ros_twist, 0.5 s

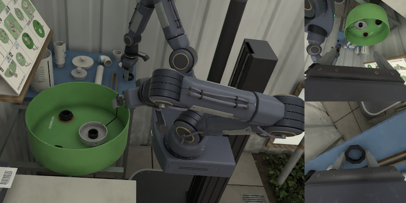R 289 -412 793, 0 0 -100, 36 93 0, 56. L 274 271 1182, 26 -63 -73, 93 38 0, 110. Base. Camera 307 965 1749, -9 -77 -63, -99 1 13

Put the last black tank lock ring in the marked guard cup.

right_twist: {linear: {x: 0.008, y: 0.025, z: 0.043}, angular: {x: -0.02, y: 0.00, z: 0.09}}
right_gripper: {position: 0.042}
left_twist: {linear: {x: 0.000, y: 0.000, z: 0.000}, angular: {x: 0.00, y: 0.00, z: 0.00}}
left_gripper: {position: 0.110}
cmd_vel: {linear: {x: 0.000, y: 0.000}, angular: {z: 0.000}}
